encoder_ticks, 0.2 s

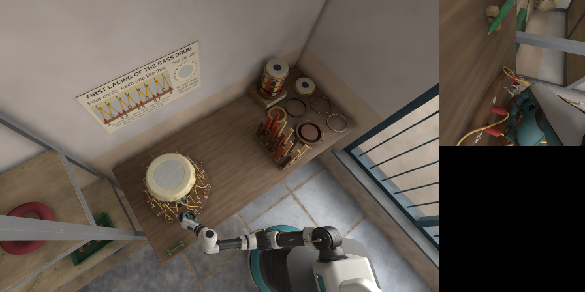R joints 45 4 65 -50 -56 -12, 675 -408 64, 3 -87 -50, 100 3 0, 0, tips 18 38 104, 20 51 105, 6 43 73, -10 40 65, -21 40 58. Torso joints 199. Base. Camera 555 -244 1405, -8 -38 -92, -99 13 3
2558,2088,2792,1481,1416,1910,0,18,38,104,20,51,105,6,43,73,-10,40,65,-21,40,58,199,0,0,2048

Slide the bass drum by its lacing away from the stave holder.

2556,2089,2783,1477,1423,1920,0,18,40,106,19,51,108,7,44,74,-10,40,67,-21,40,60,199,0,0,2048
